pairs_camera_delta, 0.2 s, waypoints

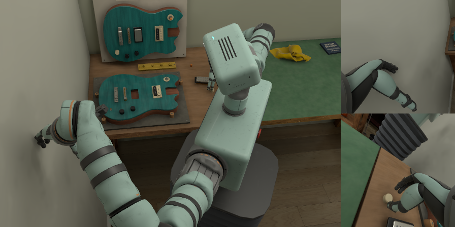R 216 -144 1692, -2 64 76, -39 70 -60, 33, tips 13 16 104, 17 62 105, 4 62 105. L -269 87 810, -2 64 76, 92 31 -24, 81, tips 13 10 103, 18 -89 104, 4 -90 105. Base. Camera 1223, 2 -65 -76

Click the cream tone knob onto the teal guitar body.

R: position x=+2 y=+9 z=+8 grip=+1 thumb thumb_x=+0 thumb_y=+0 thumb_z=+0 index index_x=+1 index_y=+0 index_z=+0 middle middle_x=+0 middle_y=+0 middle_z=+0 | L: position x=+0 y=+0 z=+0 middle middle_x=+0 middle_y=+0 middle_z=+0 | base forward=+0 left=+0 turn_left=+0.0
